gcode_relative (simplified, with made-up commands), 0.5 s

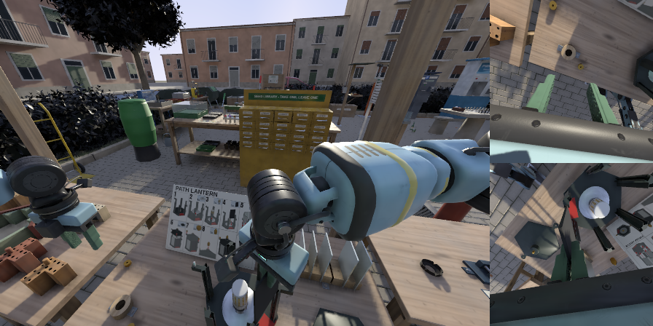R 336 -39 1073, 6 -4 -100, 65 76 1, 3. L 413 428 1050, 1 0 -100, -4 -100 0, 50. Base. Camera 150 3 1433, 88 3 -47, 4 -100 0

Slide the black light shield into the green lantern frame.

T1 G91 G1 X5.5 Y-5.1 Z-7.9 A1.6 B1.8 C0.0 S0.2
